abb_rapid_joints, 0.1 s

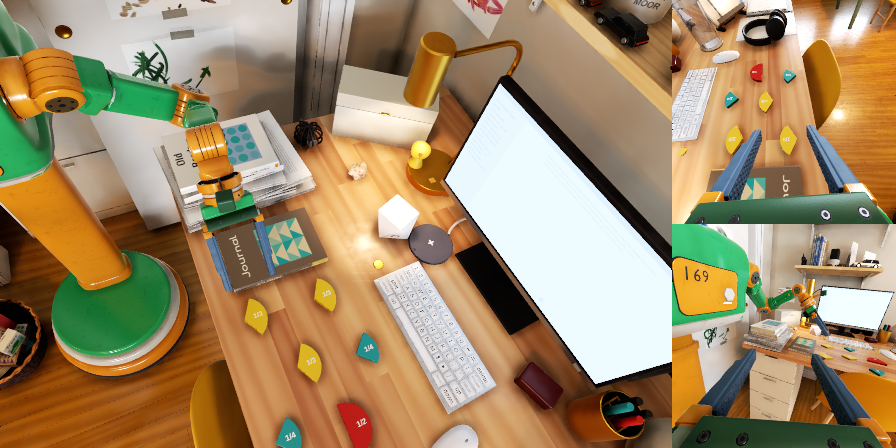R joints 35 38 -26 81 131 -95 100, 314 -58 200, -33 94 -11, 94 33 1, 80. L joints -19 50 40 125 -122 78 7, 381 362 137, 69 1 -73, 2 -100 0, 65. Torso joints 727. Camera 676 301 812, -42 31 -85, 41 90 12
T_ROB_R: MoveAbsJ [35.4,38.2,-26.5,81.4,131.0,-95.4,99.8], vmax, fine, tool0;
T_ROB_R: g_MoveTo 80.0;
T_ROB_L: MoveAbsJ [-19.4,50.2,39.9,124.6,-121.7,77.7,6.6], vmax, fine, tool0;
T_ROB_L: g_MoveTo 65.0;
Set_torso [727.1];

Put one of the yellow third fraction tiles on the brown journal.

T_ROB_R: MoveAbsJ [35.4,38.1,-26.5,81.3,131.1,-95.5,99.7], vmax, fine, tool0;
T_ROB_L: MoveAbsJ [-20.4,45.3,30.6,121.0,-129.9,68.9,4.3], vmax, fine, tool0;
